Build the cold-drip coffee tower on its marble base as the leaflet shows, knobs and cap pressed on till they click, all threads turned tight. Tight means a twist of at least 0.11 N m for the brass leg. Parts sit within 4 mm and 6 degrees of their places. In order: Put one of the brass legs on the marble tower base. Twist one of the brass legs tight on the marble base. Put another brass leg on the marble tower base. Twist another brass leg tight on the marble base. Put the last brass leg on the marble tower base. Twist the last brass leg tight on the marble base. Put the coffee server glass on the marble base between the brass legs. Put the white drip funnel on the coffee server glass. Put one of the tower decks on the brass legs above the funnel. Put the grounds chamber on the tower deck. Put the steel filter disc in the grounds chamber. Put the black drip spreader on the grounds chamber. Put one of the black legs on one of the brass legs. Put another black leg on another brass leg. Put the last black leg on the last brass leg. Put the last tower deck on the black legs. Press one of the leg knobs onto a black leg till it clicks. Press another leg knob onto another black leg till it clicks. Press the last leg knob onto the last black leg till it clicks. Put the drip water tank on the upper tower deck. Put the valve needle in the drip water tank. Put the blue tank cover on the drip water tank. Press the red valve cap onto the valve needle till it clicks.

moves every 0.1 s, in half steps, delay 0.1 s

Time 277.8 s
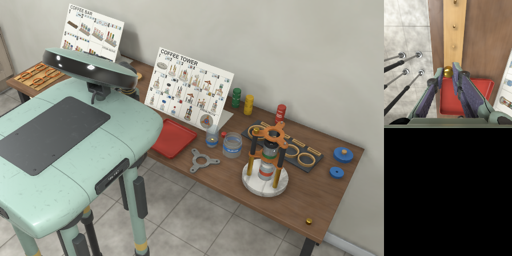C541 R438788592500600500555500584020e372735531

R536462480
R561454468e520468523
R587452455e530460535
R601456445e542458546
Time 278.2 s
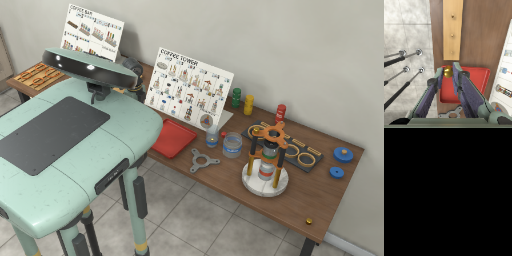C541 R451778585500600500555500584020e376728536

R608456441e549456550
R610456442e558454553
R613456441e568454556
R611456440e575450553
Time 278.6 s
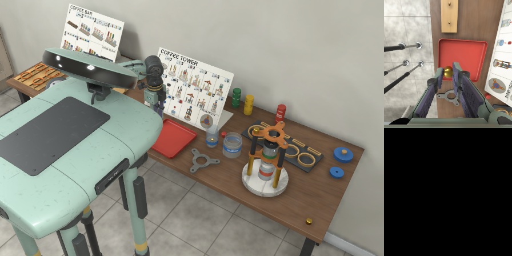C541 R474769572500600500555500584020e388718547

R611454440e584450551
R608456441e593478561
R613456441e604482560
R613456441e614484555
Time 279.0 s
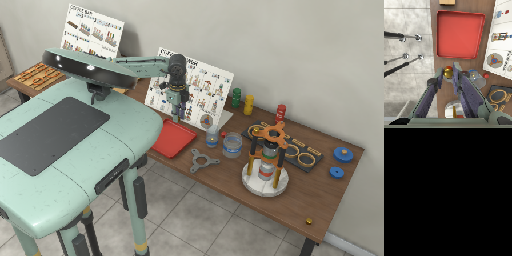C541 R495760561500600500555500584020e403711556

R613454441e621482547
R611456440e628490541
R608458443e628490528
R610456442e631482512
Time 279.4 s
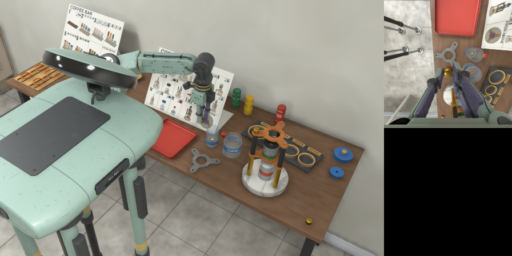C541 R522749547500600500555500584020e436707568

R611456440e633490505
R611456440
R610458442
R610456442e627492469
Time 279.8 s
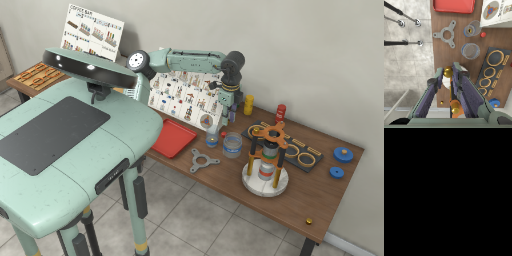C541 R543741535499600500555501584020e458704567

R608458441
R612460443
R613464441
R610472442e603486425
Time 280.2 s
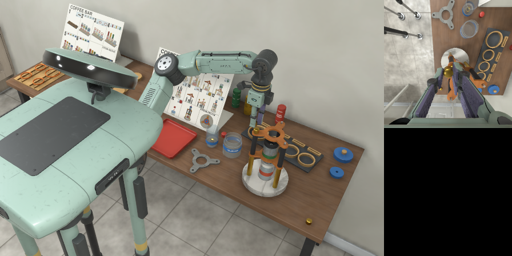C541 R570731521499600499555501584020e492701554

R599488449e586492427
R586502457e572504438
R563522469e549514460
R542536480e529518482
